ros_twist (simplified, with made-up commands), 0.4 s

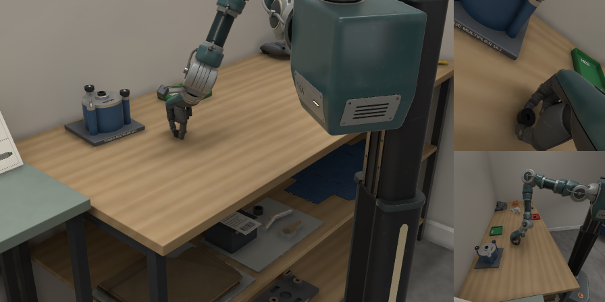R 251 -551 15, 0 -1 -100, 32 -95 1, 12, tips 15 26 124, 15 63 125, 6 44 68, -10 40 60, -21 39 55. Base. Camera 514 959 731, -23 -86 -45, -97 26 1

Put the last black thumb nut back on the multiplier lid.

twist: {linear: {x: 0.039, y: -0.008, z: 0.109}, angular: {x: 0.01, y: 0.00, z: 0.00}}
gripper: {position: 0.000}
thumb: {thumb_x: 0.000, thumb_y: 0.000, thumb_z: 0.000}
index: {index_x: 0.000, index_y: 0.000, index_z: 0.000}
middle: {middle_x: 0.000, middle_y: 0.000, middle_z: -0.004}
ring: {ring_x: 0.000, ring_y: 0.001, ring_z: -0.003}
little: {little_x: 0.000, little_y: 0.001, little_z: -0.003}
cmd_vel: {linear: {x: 0.000, y: 0.000}, angular: {z: 0.000}}
